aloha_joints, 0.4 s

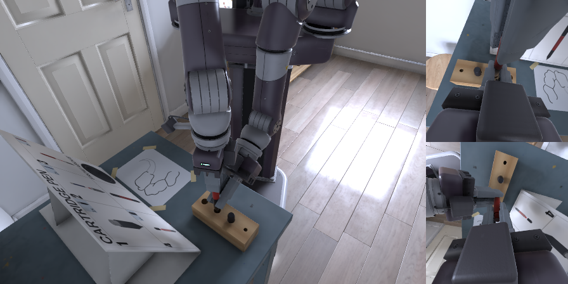R joints -23 46 27 66 0 41 -69, 502 1 149, 0 0 -100, 100 5 0, 15. L joints -23 41 71 65 -1 -57 0, 500 2 79, 79 -34 -51, -40 -92 0, 15. Torso joints 792. Base. Camera 831 119 584, -70 -25 -67, -29 96 -5
[-0.398, 0.714, 1.240, 1.141, -0.013, -0.988, -0.001, 0.16, -0.408, 0.809, 0.475, 1.147, -0.005, 0.713, -1.212, 0.16, 0.792, 0.000, 0.000, 0.000]

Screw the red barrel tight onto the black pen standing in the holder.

[-0.402, 0.713, 1.240, 1.143, -0.008, -0.986, -0.002, 0.09, -0.407, 0.807, 0.476, 1.148, 0.002, 0.705, -0.309, 0.10, 0.792, 0.000, 0.000, 0.000]
